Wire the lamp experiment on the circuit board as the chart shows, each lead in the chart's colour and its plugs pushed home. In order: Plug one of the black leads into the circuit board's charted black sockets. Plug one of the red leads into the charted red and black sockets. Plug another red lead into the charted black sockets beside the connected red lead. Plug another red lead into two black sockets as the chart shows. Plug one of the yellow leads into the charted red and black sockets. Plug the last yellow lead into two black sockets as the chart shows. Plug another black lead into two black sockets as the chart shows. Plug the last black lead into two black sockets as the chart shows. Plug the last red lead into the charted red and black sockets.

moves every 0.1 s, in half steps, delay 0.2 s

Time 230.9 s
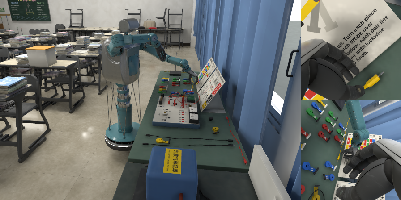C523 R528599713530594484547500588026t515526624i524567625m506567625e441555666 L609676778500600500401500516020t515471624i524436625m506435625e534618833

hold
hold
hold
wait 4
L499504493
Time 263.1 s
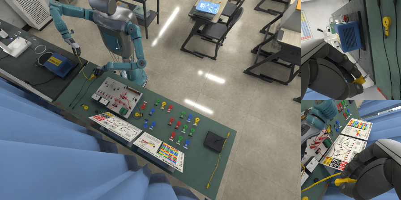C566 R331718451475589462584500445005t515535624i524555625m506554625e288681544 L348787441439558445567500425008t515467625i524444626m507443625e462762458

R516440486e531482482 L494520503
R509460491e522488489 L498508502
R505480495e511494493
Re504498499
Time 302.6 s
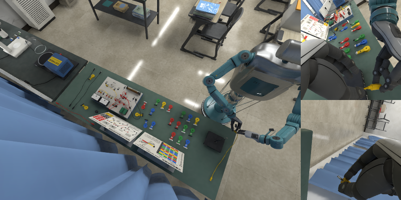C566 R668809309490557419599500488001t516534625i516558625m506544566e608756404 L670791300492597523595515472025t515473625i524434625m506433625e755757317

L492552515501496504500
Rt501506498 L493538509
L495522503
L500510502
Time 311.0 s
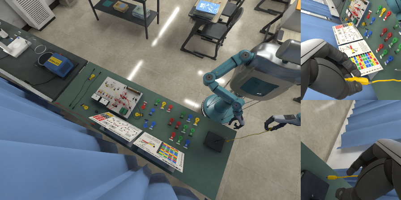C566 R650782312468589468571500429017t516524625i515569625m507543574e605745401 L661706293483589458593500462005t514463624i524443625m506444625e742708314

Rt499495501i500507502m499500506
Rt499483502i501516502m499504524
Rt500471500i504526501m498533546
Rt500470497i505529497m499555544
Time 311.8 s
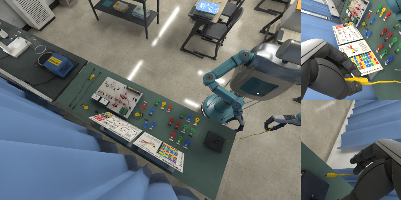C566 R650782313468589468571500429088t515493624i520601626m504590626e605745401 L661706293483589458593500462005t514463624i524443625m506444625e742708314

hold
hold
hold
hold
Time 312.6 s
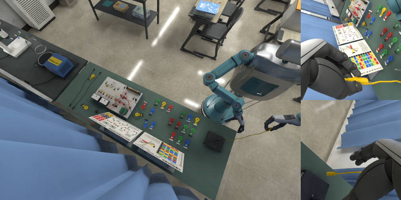C566 R650782313468589468571500429096t515488623i524605624m506606626e605745401 L661706293483589458593500462005t514463624i524443625m506444625e742708314

hold
hold
hold
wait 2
L500498500
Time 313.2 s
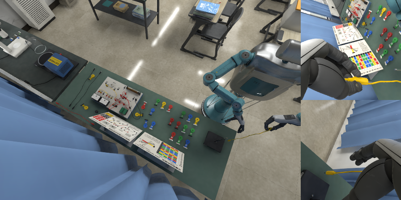C566 R650782313468589468571500429096t515488623i524605624m506606626e605745401 L661706293483589458593500462005t514463624i524443625m506444625e742708314

hold
R500502498t500503501i500497501m500497500
R506514489500498500500t500509502i500491501m500491500
R513530476500494500500t500511502i500488501m500488500
R527554453500490500500t500511501i500489500m500489500
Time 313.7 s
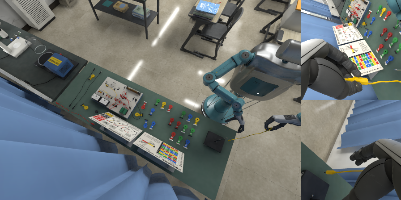C566 R650782312468589468571500429096t515488623i524605625m506606626e605745400 L661706293483589458593500462005t514463624i524443625m506444625e742708314

R533574436500486500500t500510500i500490500m500489500
R528580431500484500500t500509500i500489500m500488500
R517574434498486500500t500509500i500489500m500488500
R500558443498492500500t500509500i500490500m500488500
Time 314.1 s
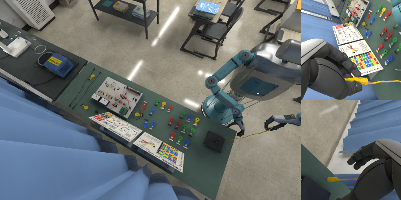C566 R655793303470589466576501434075t515501625i524591626m506592626e611749393 L661706293483589458593500462005t514463624i524443625m506444625e742708314

R484542455t500508500i500489500m500488500
R482528469t500508500i500488500m500488500
R488516482t500509500i500494500m500494500
R495506491t500509500i500495500m500495500
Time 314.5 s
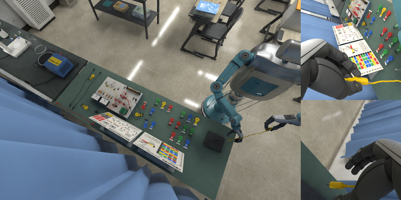C566 R656806291472589464580500439051t515512625i524578626m506578626e620753385 L661706293483589458593500462005t514463624i524443625m506444625e742708314

R498502498t500500499m500498499
Rt500504499i500495499m500495499
Rt500503500i500499500m500499500
Rt500503500i500498500
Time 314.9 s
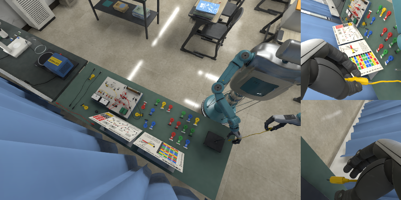C566 R654809288472589464580500439034t515520625i524569626m506570626e622754384 L661706293483589458593500462005t514463624i524443625m506444625e742708314

R502508498t500502500i500498500m500498500
R502514498t500506500i500494500m500495500
R504514499i500494500
R502510498t500505500i500495500m500495500
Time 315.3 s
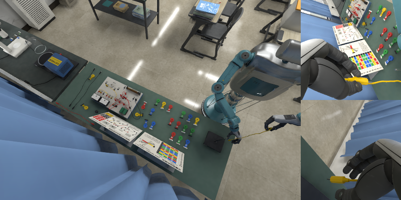C566 R654809288472589464580500439030t515523625i524567626m506568625e623754384 L661706293483589458593500462005t514463624i524443625m506444625e742708314

R500506500t500505500i500494500m500495500
Rt500505500i500494500m500495500 Lt503489497m500503499
Rt500505500i500494500m500495500
R500500500t500505500i500494500m500495500
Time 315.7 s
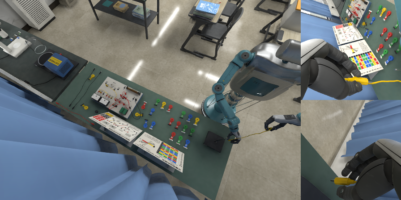C566 R655812288472589464580500440017t515528625i524560626m506561625e624755384 L661706293483589458593500462005t514463624i524443625m506444625e742708314

Rt500501500m500495500
Ri500499499m500495500
Rm500495500
Rt501508498i499495498m500499499
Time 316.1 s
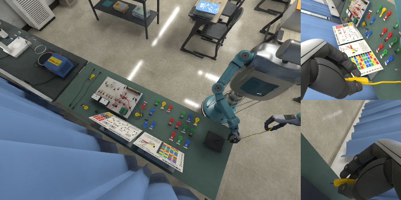C566 R655812288472589464580500439008t515532625i524555627m506555625e624755384 L661706293483589458593500462005t515463625i524442625m507443625e742708314

Rt501512497i499493498m500499498
Rt501511497
Rt501509498
Ri498493498m500498499
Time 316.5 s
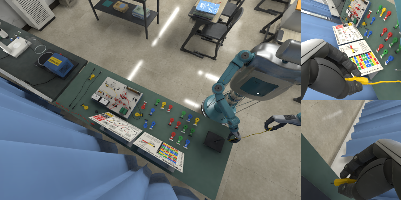C566 R655812288472589464580500439005t515533625i525555626m506553625e624755384 L661706293483589458593500462005t515463625i524442625m507443625e742708314

Rt502507498
hold
hold
hold
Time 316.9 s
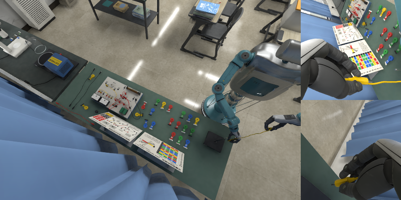C566 R655812288472589464580500439004t514534624i525554626m506554625e624755384 L661706293483589458593500462005t515463625i524442625m507443625e742708314

R500498502 L500502500
R499490510t503508498 L504512501
R497476522500502500500 L510528501500498500500
R496454542500504500500 L520556505500496500500
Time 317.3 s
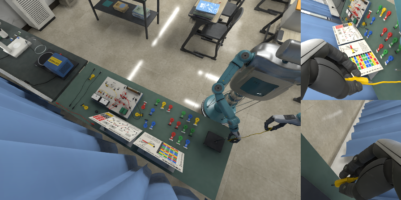C566 R655811288472589464580500439005t514534624i525554626m506553625e623755384 L661706293483589458593500462005t515463625i524442625m507443625e742708314

R494434560500504500500 L529580506500494500500
R494418574500506500500e441468550 L535598507500494500500
R493412580500508500500t504510497i497492497e443462551 L537606507500494500500
R492418578502506498500t504511497m500497498 L539610507502492498500
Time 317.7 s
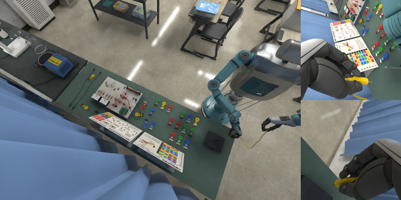C566 R654800299471589464578500437004t514534624i525554626m506553625e615753391 L666720294484589457594500465005t515463625i524442625m507443625e748719310

R493426570502506498500 L541612508502492498500t501490497
R495444552 L539612507500492500500
R498466532502502500500t502511497 L539612507500494500500
R498484514502502500500 L540610505502494498500
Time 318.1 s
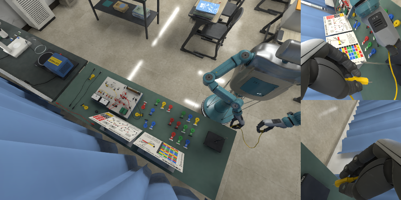C566 R652783314470589465575499434004t514534624i524554626m506553624e604745401 L675744296487589456596500471005t515463625i524442625m507443625e761737308

L540610505502492498500
Rt502510497m500498499 L537602507500494500500
Rt502508498i498493498m500498500 L531588506500494500500
L524564505
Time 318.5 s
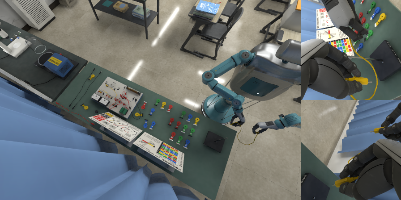C566 R652780317470589466574500433004t514535624i524554626m506553624e602743404 L684768297489589456597500476005t515463625i524442625m507443625e774753311

L514540502500498498500
Rt502509498 L506518501
hold
hold
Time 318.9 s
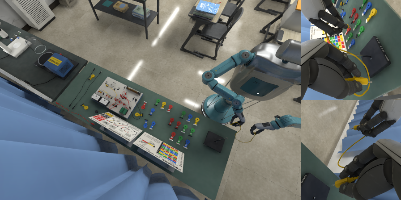C566 R652780317469589466574500433004t513534624i524554627m507553625e602743404 L688780298491589456598500478005t515463625i524442625m507443625e782760315

hold
B500499500
B500496500
B501492500
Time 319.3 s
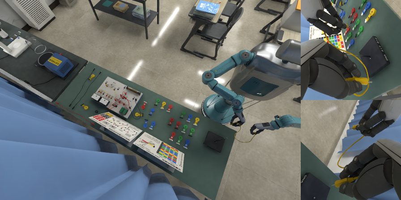C566 R652780317469589466574500433004t513535625i524554627m507554625e602743404 L688780298491589456598500478005t515463625i524442625m507443625e782760316

B501488500
B502484500
B502480500
B502476500
